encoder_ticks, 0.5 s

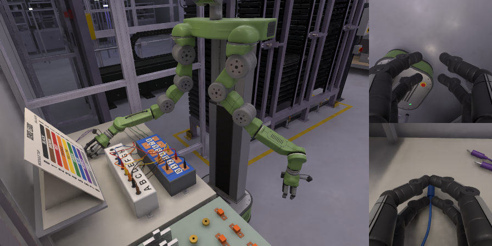R joints 24 4 29 48 55 -30 44, 702 -384 847, 90 -5 -42, -6 -100 0, 0, tips 19 -6 146, 18 5 146, -18 8 147, -18 -9 147. L joints 105 -35 73 29 158 78 -99, 4 490 669, 0 1 -100, 89 47 0, 24, tips 18 20 146, 18 -20 147, -18 -20 147, -18 20 147. Torso joints 739. Base. Camera 917 777 1586, -56 -67 -49, -75 66 -6
2319,2098,2377,2593,2677,1711,2544,0,19,-6,146,18,5,146,-18,8,147,-18,-9,147,3241,1649,2875,2377,3846,2936,919,24,18,20,146,18,-20,147,-18,-20,147,-18,20,147,739,0,0,2048

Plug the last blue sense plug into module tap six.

2375,2154,2454,2553,2726,1359,2603,0,19,3,142,18,-8,140,-18,-7,140,-18,6,140,3240,1649,2875,2377,3846,2936,919,23,18,20,146,18,-20,147,-18,-20,147,-18,19,147,739,0,0,2048
